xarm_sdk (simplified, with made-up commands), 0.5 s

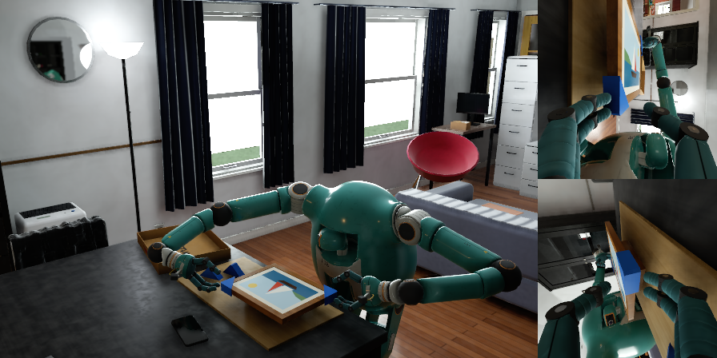R 534 -226 993, -31 92 -26, -1 -27 -96, 44, tips 0 -31 146, 12 30 147, -12 30 147. L 355 153 1007, 12 -96 -26, -8 -27 96, 44, tips 0 31 146, 12 -30 147, -12 -30 147. Base. Camera 1546 937 1772, -72 -64 -27, -67 75 -2
right.set_servo_cartesian([534.1, -225.6, 993.3, -104.9, 5.7, 17.2])
right.set_gripper_position(299)
right.move_thumb(0.0, -31.3, 145.6)
right.move_index(11.5, 30.1, 146.7)
right.move_middle(-11.5, 30.2, 146.9)
left.set_servo_cartesian([354.9, 153.1, 1007.5, 104.9, -6.0, 5.5])
left.set_gripper_position(299)
left.move_thumb(0.0, 31.2, 146.0)
left.move_index(11.5, -30.0, 146.8)
left.move_middle(-11.5, -30.5, 146.8)
base.move(0.0, 0.0, 0.0)

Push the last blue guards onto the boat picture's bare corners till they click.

right.set_servo_cartesian([518.2, -249.7, 1033.7, -114.1, 24.1, 10.5])
right.set_gripper_position(302)
right.move_thumb(0.0, -31.5, 145.6)
right.move_index(11.5, 30.4, 146.7)
right.move_middle(-11.5, 30.5, 146.8)
left.set_servo_cartesian([371.8, 67.4, 1076.9, 114.0, -25.0, -0.3])
left.set_gripper_position(303)
left.move_thumb(0.0, 31.6, 146.1)
left.move_index(11.5, -30.3, 146.7)
left.move_middle(-11.5, -30.9, 146.8)
base.move(-0.1, 0.0, 0.0)
